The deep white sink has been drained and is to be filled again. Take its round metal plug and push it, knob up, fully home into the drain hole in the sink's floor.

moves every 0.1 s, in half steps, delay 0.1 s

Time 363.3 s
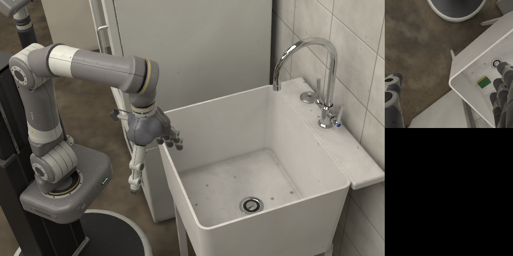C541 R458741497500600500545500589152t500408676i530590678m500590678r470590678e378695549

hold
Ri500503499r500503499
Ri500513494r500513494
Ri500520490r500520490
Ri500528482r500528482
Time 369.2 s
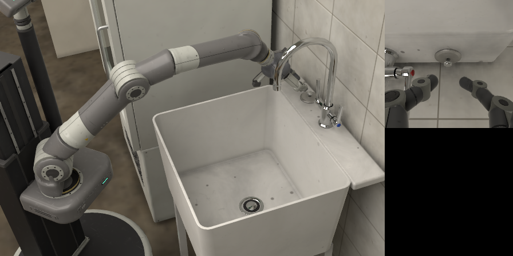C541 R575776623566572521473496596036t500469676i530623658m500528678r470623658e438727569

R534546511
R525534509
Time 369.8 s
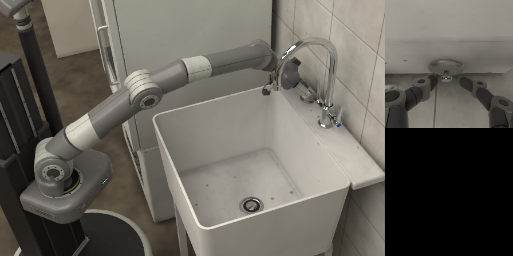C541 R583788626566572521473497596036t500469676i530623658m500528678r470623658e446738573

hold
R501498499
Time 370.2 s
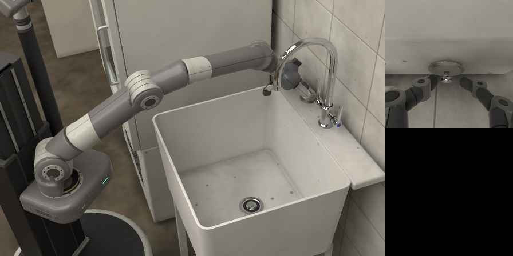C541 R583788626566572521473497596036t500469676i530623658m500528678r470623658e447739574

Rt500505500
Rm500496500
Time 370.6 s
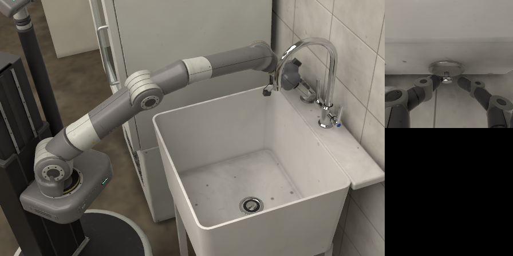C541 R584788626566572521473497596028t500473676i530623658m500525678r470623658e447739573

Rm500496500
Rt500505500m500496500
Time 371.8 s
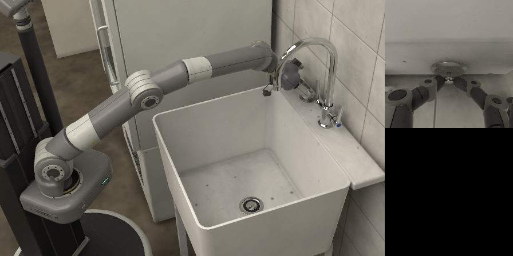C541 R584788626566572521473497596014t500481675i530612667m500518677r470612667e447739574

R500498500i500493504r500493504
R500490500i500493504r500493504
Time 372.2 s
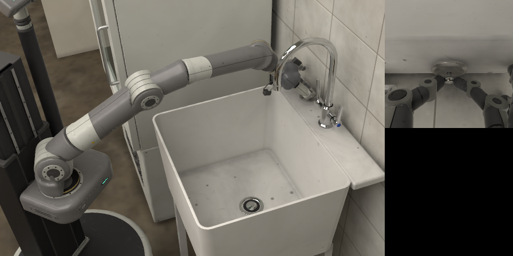C541 R584787626566572521473497596014t500481675i530603673m500518677r470603673e447739574

R455482480i500496502r500496502
R434482467500502500500
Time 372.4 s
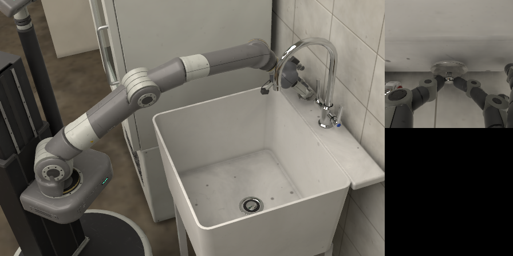C541 R580785625566572521473497596014t500481675i530600674m500518677r470600674e445736572

R421488457500506500500
R415494449501514501500i500498501r500498501
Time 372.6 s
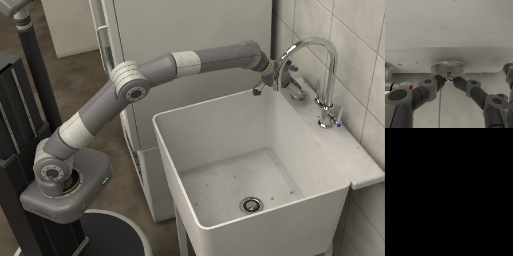C541 R572783621567571520475497597014t500481675i530598675m500518677r470598675e438727568

R414502445500522503500
R417512445499526501500
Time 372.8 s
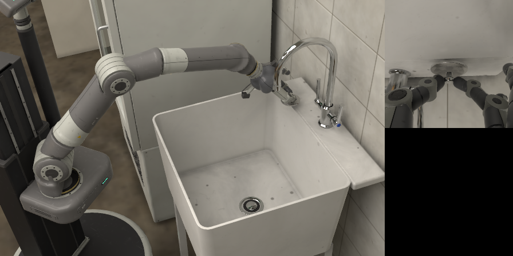C541 R563783615568571516481496598014t500481675i530598675m500518677r470598675e429718565

R418520443499528501500
R422530442500528503500
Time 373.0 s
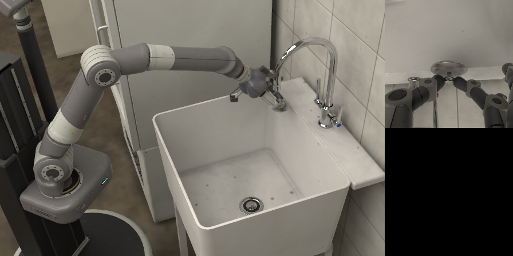C541 R554785609570571509491496599014t500481675i530597676m500518677r470597676e419711566

R428538442500528503500
R434550442497528503500
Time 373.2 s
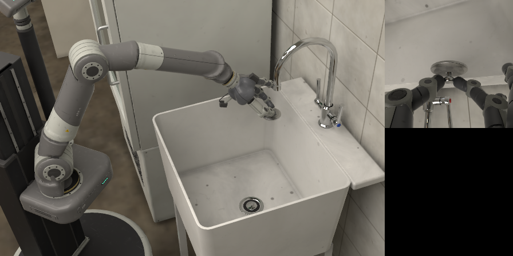C541 R545788602570571503501495600014t500481675i530597676m500518677r470597676e411706567

R438558443497528503500
R446564446499528501500
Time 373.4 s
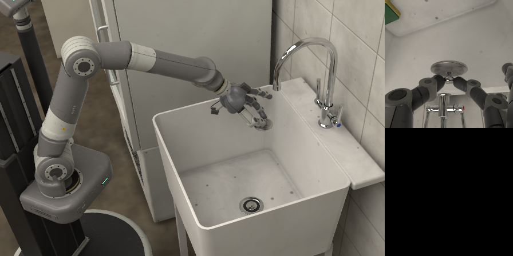C541 R538794595569572495511496599014t500481675i530597676m500518677r470597676e406704569

R452572449499528501500
R459580453499528501500
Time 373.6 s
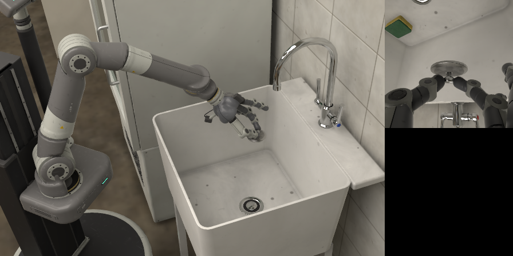C541 R532802589568572488522496598014t500481675i530597676m500518677r470597676e403703571

R466586457497528500500
R473590462497528500500
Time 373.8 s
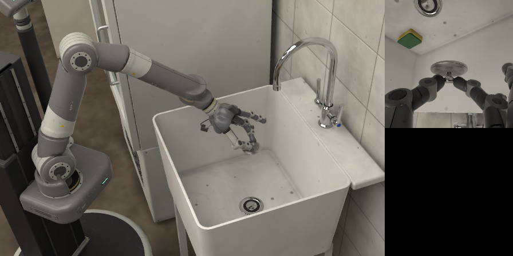C541 R528811584567572481532496595014t500481675i530597676m500518677r470597676e403703574

R479592465499528501500
R486596466500528500500
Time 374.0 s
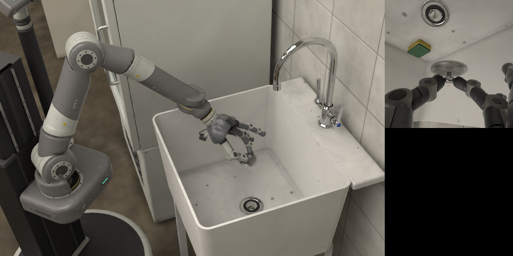C541 R525821579564572474541496591014t500481675i530597676m500518677r470597676e406706580

R490596470500526500500
R496590479500520500500
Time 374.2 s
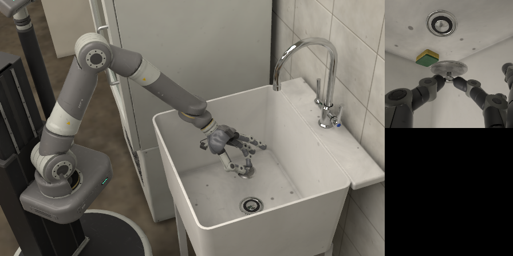C541 R524829576562572469549496587014t500481675i530597676m500518677r470597676e411710586

R497582483500512500500
R499568487500506500500
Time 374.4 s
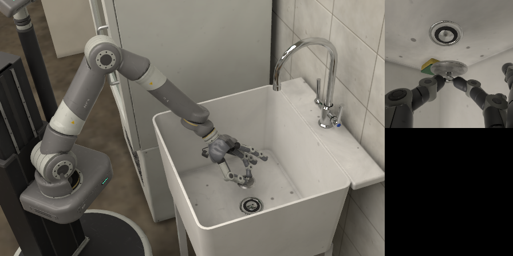C541 R523841573559572463557496582014t500481675i530597676m500518677r470597676e417716591

R500550492
R500528494
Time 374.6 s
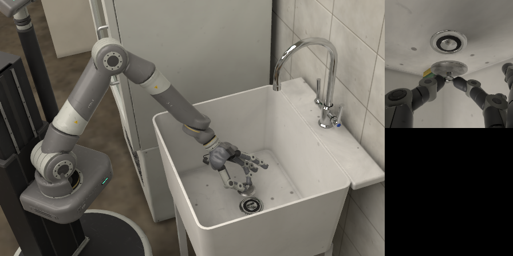C541 R523848572558572462558496581014t500481675i530597676m500518677r470597676e420721595

hold
hold
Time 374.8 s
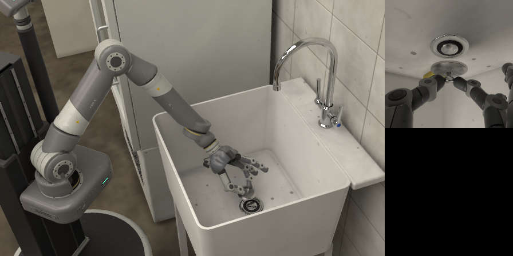C541 R523851571558572462558496581014t500481675i530597676m500518677r470597676e422723597

hold
hold
hold
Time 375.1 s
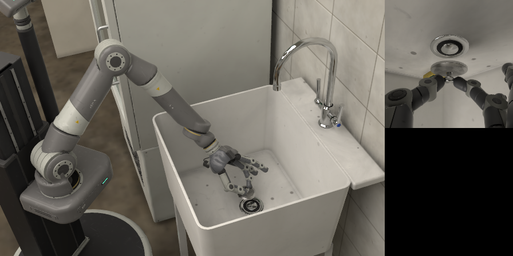C541 R523851571558572462558496581014t500481675i530597676m500518677r470597676e422723597

R506512497500504500500
R513526496501506499500
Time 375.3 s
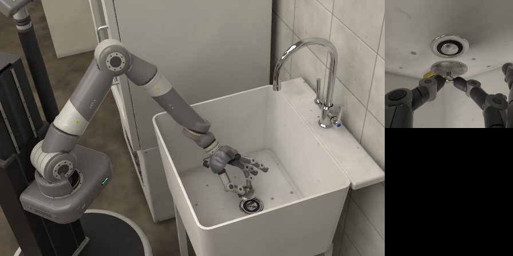C541 R523851571558572462558496581014t500481675i530597676m500518677r470597676e422723597

R517538492503508497500
R517540489504508496500
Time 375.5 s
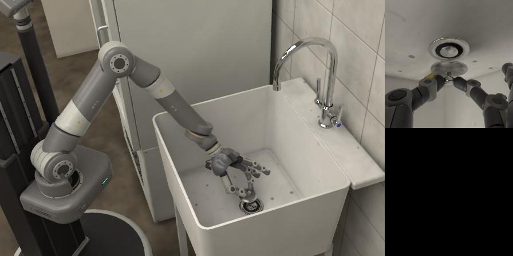C541 R525855571557572461560495580014t500481675i530597676m500518677r470597676e424726598

R513540493504508496500
R506534497503508497500
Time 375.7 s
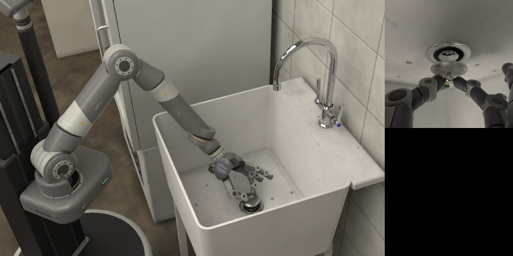C541 R527858570557572460562493578014t500481675i530597676m500518677r470597676e427730600

R503526500503504497500
R501518499503502497500
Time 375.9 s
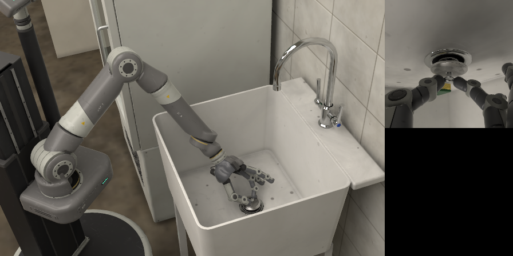C541 R527863569557572459565491575014t500481675i530597676m500518677r470597676e430733602

R499514499
R500512500
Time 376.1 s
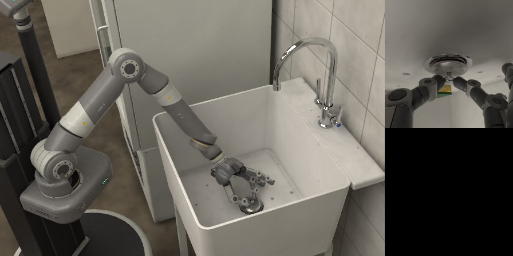C541 R528865569557571459566490575014t500481675i530597676m500518677r470597676e430735603

R500514500
R497514500e503512511
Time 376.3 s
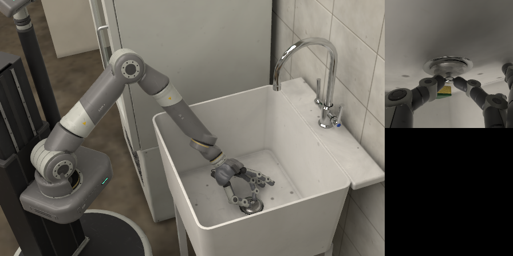C541 R528866569557571459566490575014t500481675i530597676m500518677r470597676e431736604

R497512500e503510508
Re503508503
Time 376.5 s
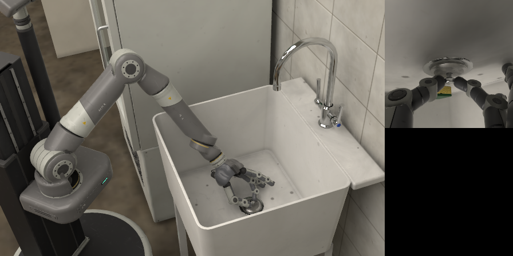C541 R528866569557571459566490575013t500482675i530597676m500518677r470597676e431737604

hold
hold
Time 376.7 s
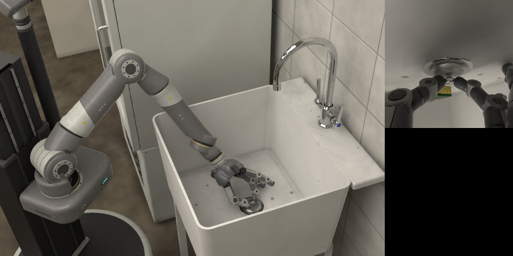C541 R528866569557571459566490575013t500482675i530597676m500518677r470597676e431737605

R499506499t500514494m500477490
R499500499t500505498m500492497
R500498500t500499500m500501500
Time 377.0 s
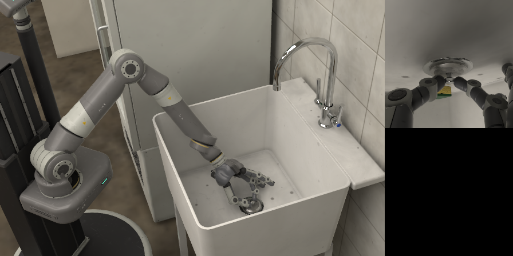C541 R528866569557571459565490575014t500482675i530597676m500518677r470597676e431737605

R500498500t500498500m500501500
R500496500t500497500m500502500
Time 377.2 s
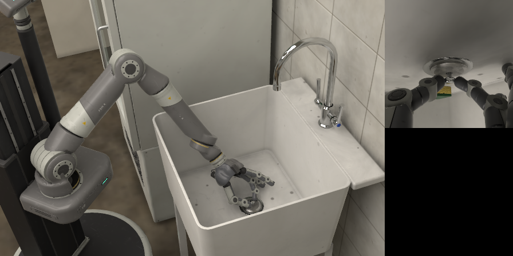C541 R528866569557571459565490575016t500481675i530597676m500520678r470597676e431736604

R500494500t500496500m500503500
R499492499t500486500i500513492m500513500r500513492
